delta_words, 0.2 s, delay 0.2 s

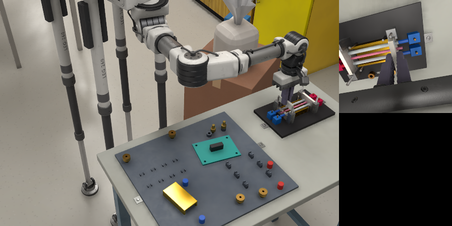R 404 960 1149, 4 100 -6, -87 0 -49, 7. Base. Camera 1038, 0 66 75, 100 0 0

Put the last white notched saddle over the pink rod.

R left 1 down 7 close 7 B500500500
